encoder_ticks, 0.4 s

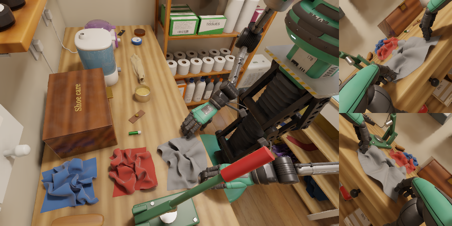R joints 0 17 -50 97 -25 -43 48, 375 28 4, 23 8 -97, 91 34 25, 79, tips 15 0 124, 21 93 125, 4 94 126, -13 94 122, -27 95 107. L joints -23 31 -9 105 32 -25 -10, 374 231 3, 23 -8 -97, -91 33 -24, 79, tips 15 0 124, 21 -95 125, 4 -93 126, -13 -93 122, -27 -94 107. Torso joints 440. Base. Camera 647 362 614, -24 -58 -78, -96 27 10
2051,2237,1474,3150,1764,1558,2589,79,15,0,124,21,93,125,4,94,126,-13,94,122,-27,95,107,1781,2402,1948,3246,2415,1763,1939,79,15,0,124,21,-95,125,4,-93,126,-13,-93,122,-27,-94,107,440,0,0,2048

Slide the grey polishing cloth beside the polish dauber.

2045,2255,1480,3162,1776,1562,2586,77,15,0,124,21,93,125,4,92,125,-13,94,122,-27,95,107,1776,2402,1950,3251,2413,1759,1941,77,15,0,124,21,-90,125,4,-93,125,-13,-94,122,-28,-95,107,440,0,0,2048
